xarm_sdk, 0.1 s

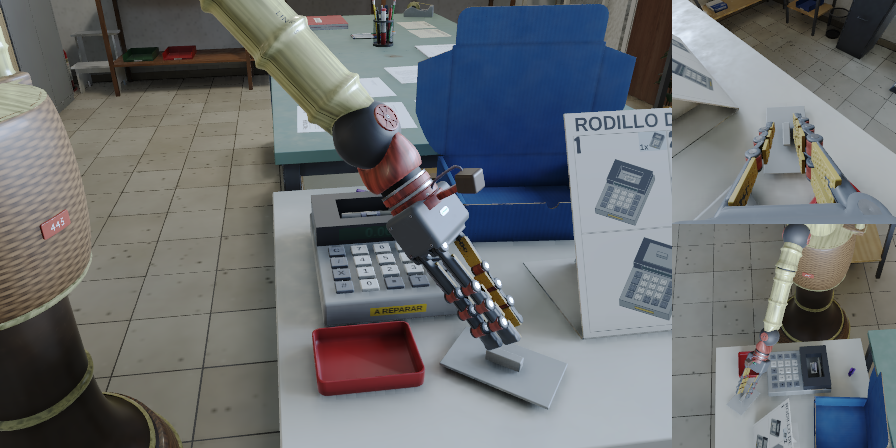R 917 -71 69, 65 -20 -73, -31 -95 -2, 30. Camera 880 -623 489, -26 84 -48, 96 28 -2
arm.set_servo_cartesian([916.7, -70.8, 69.4, -178.6, -43.1, -18.9])
arm.set_gripper_position(192)

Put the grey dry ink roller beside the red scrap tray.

arm.set_servo_cartesian([898.0, -50.6, 107.1, -170.7, -39.1, -31.6])
arm.set_gripper_position(211)
